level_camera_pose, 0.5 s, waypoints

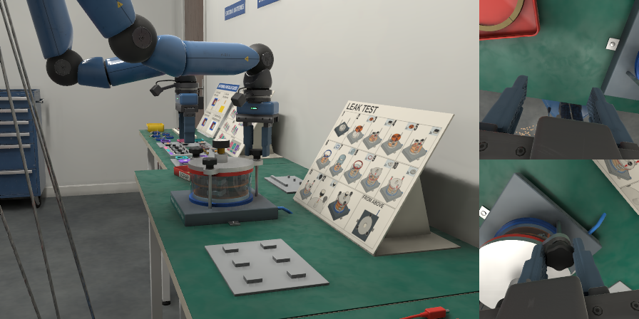R 45 197 1211, 0 100 0, 92 0 -38, 34. L -148 186 1388, 0 100 0, 27 0 -96, 75. Base. Camera 342, 0 18 98, 100 -1 0
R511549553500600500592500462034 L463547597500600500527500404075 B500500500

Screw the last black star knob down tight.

R511549552500600500510500400024 L463546597
